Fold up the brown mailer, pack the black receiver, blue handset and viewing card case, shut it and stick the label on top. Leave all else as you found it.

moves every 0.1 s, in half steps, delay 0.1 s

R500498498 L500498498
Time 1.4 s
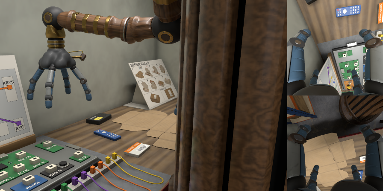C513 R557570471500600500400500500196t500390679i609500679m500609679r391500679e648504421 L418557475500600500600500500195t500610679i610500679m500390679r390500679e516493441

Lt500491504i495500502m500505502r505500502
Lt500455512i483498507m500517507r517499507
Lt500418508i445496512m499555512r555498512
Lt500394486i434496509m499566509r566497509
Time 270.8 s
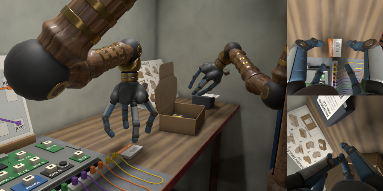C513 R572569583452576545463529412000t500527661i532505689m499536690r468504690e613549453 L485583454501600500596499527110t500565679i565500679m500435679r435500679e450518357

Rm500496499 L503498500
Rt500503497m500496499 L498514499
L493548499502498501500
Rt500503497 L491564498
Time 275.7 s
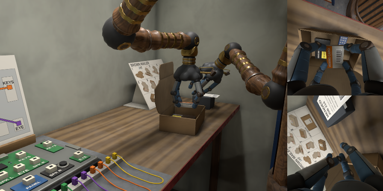C513 R573570583452576545463529412000t500526662i532505689m499535690r468504690e614549452 L550575529500600498549499413081t500551678i550498678m502450678r451502678e477499452

L515496559504520498500
Lt501477491i472519488m486528489r528488488
L493496499
L492496497503500500500
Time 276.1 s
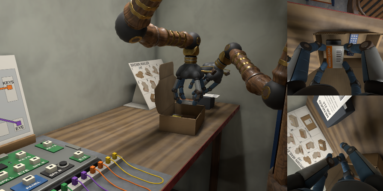C513 R573570583452576545463529412000t500526662i532505689m499535690r468504690e614549452 L553575540500600499537499407081t500551678i550498678m502450678r451502677e486493460

Lt501476491i471520488m485529489r529487488
L498504499t501475490i470520487m485530488r531487487
L492534501
L486568502
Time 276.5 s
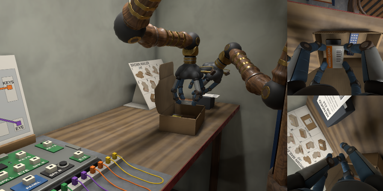C513 R573569583452576545463529412000t500526662i532505689m499535690r468504690e614549452 L552576540500600500537500407081t500551678i550498678m502450678r451502677e486493460

L487572500e518522494
L494558498e515516497
L497540498
L501528496t501480493i474515490m489526491r527492490
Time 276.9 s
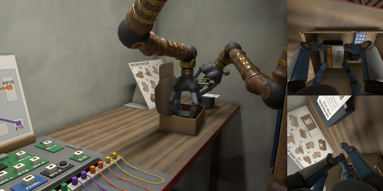C513 R573570583452576545463529412000t500526662i532505689m499535690r468504690e614549452 L550591540500600499537499407081t500551678i550498678m502450678r451502677e489498458

L500514497t500492498i490504498m496510498r510496498
Lt500501500i501500500m500499500r500499500
Lt500501500r499499500
Lt500501500i501501500m499498500r498499500
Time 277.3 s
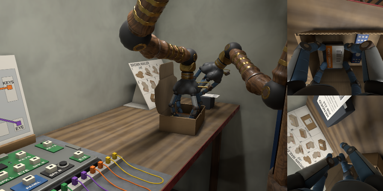C513 R573569583452576545463529412000t500526662i532505689m499535690r468504690e614549452 L550594540500600500537500407084t500553679i552497678m504449678r450503678e490500458

Lt500502500i502501500m499498500r498499500
Lt500505500i505501500m498494500r494499500
Lt500509500i510503501m497489501r489498501
Lt500508500i512503501m496488501r490497500
Lt500503500i511503501m497489501r495498500
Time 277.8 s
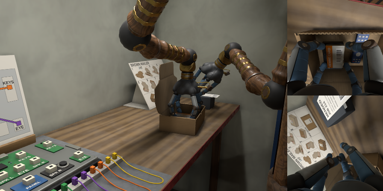C513 R573569583452576545463529412000t500526662i532505689m499535690r468504690e614549452 L550594540500600500537500407098t500560679i557499678m502443678r441501678e490500458

Li508502501m497492501r499499500
Li506502501
Lm499496501
Li503501501m500497501
Li500500501m500498501
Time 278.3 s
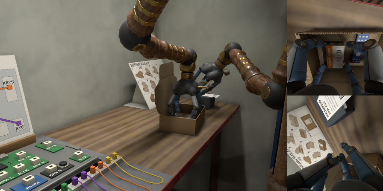C513 R573569583452576545463529412000t500526662i532505689m499535690r468504690e614549452 L550594540500600501537500407107t500562679i565501679m499435678r439500678e490500458

L501498496t500498500i499499500m501499501r501500500
L497482490i495499500m501504501
L494466482t500497500i495499499r503500500
L491468473t500497501i495499500m501505500r503500501
